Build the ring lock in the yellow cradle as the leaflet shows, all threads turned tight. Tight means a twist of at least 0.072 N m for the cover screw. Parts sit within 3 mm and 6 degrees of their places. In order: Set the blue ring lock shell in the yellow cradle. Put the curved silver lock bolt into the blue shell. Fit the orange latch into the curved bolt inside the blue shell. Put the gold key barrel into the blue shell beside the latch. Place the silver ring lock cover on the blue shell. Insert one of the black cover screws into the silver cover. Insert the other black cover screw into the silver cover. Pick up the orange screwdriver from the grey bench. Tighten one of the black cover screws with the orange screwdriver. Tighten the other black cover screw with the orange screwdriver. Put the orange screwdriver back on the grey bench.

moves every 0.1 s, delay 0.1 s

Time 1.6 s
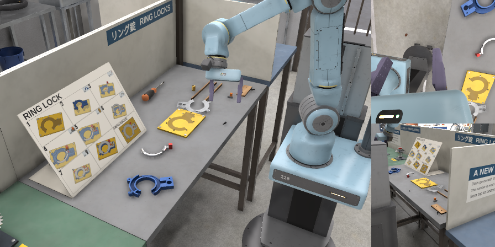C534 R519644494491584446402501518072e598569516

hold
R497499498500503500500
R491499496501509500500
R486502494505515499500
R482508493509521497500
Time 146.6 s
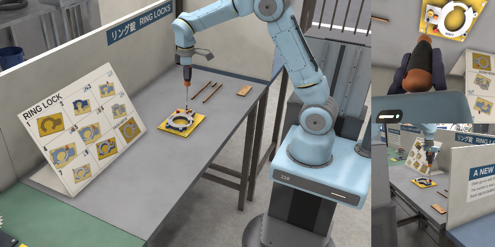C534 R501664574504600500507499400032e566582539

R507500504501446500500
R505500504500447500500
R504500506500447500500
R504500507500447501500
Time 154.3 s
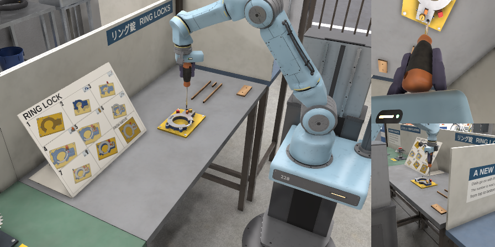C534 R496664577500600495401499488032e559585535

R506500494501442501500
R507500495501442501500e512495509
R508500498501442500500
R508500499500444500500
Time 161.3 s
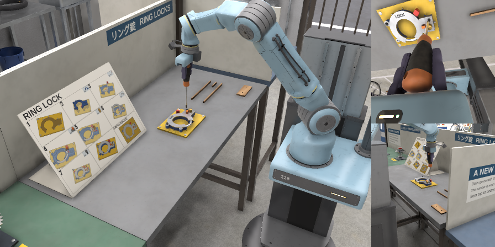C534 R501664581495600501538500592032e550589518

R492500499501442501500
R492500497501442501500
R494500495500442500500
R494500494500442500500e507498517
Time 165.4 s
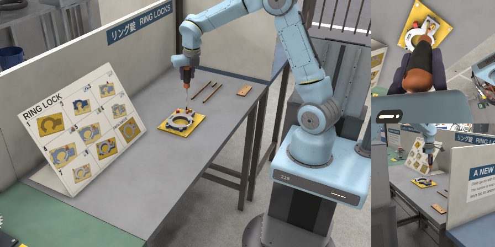C534 R504667579498600504597501523032e574582549

R500504493499553499500
R498503492500554499500
R497503493500554499500
R496503494499554499500
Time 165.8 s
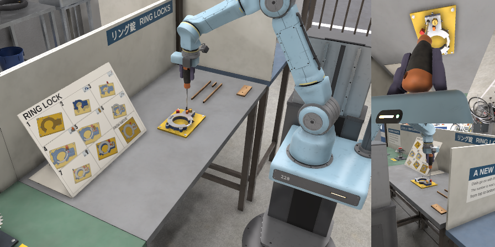C534 R504667576502600504585501448032e571581544

R495503495499554499500e489504495
R493503495499556499500
R493503497499557499500
R492503498499558499500
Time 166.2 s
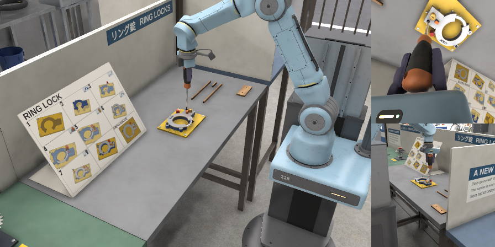C534 R501667574503600501521500402032e567582540

R492503500499559499500
R492503502499560499500
R493503504499559499500
R494503505499559499500
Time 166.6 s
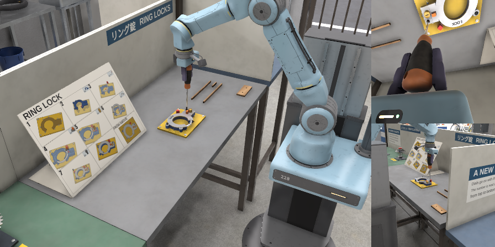C534 R498667574503600497439499421032e562584537

R495503506499560499500
R497503507499560499500e490505495
R498503507499560499500e492504494
R501503507499559499500
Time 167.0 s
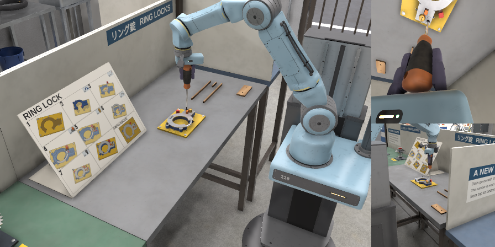C534 R496667577499600496400499497032e557586534

R502503507499560499500
R504503507499560499500
R505503505499559499500
R506503504499559499500
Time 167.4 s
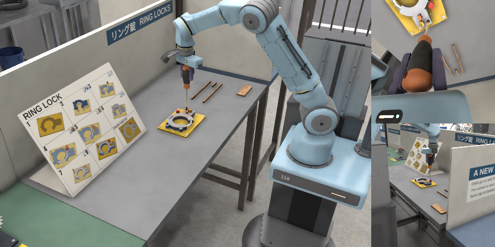C534 R497667581496600497434500576032e554587529

R507503502499559499500
R508504501499560499500
R508504499499560499500
R508504497499560499500e488509478
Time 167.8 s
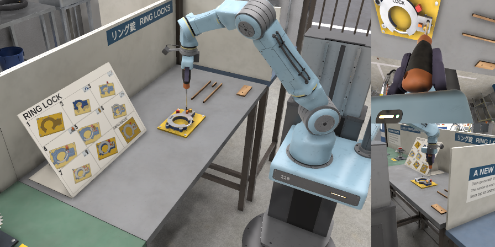C534 R500667582495600500506500600032e550589521

R506504496499555499500e487510478
R505504495499544499500e487511481
R502504496500531499500e489510485
R501503497500516499500
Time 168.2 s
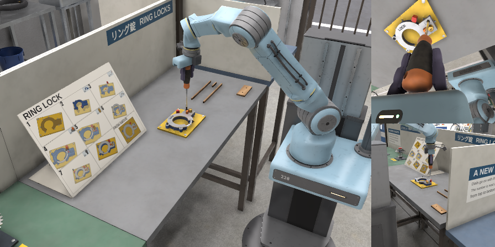C534 R503667581496600503578501562032e546593512

hold
hold
R500498500500498500500
R499494500500495500500
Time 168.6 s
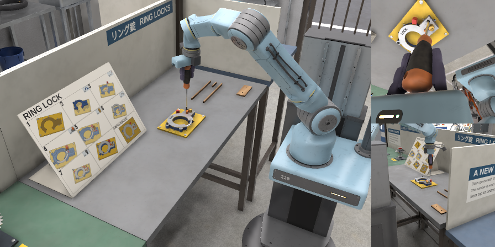C534 R503666580497600504583501555032e544594510

R498492501500486500500
R497495502500475500500
R495498504500461501500
R494499503500450501500
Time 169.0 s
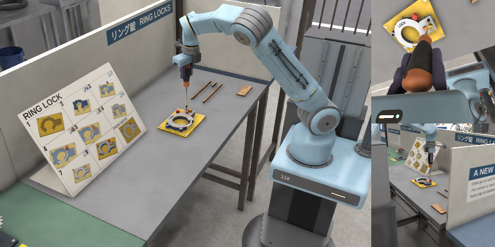C534 R503664581497600503570500572032e547592513

R493499502500445501500
R492500500500443501500
R493500499500443501500
R493500498501443501500
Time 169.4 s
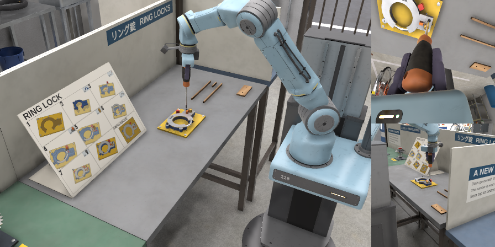C534 R500664581495600499497501600032e552588522

R493500496501443501500
R494500494500443500500
R496500493500443500500
R498500493500443501500
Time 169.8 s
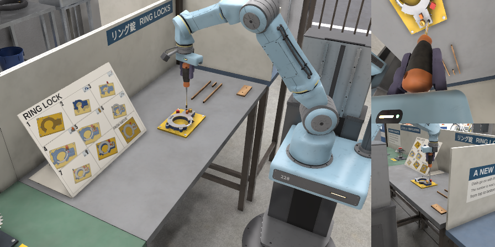C534 R497665580497600496423500563032e555587529

R499499492500443501500e509496512
R500500492501444501500e509496511
R502500493501451501500
R503500494500460500500
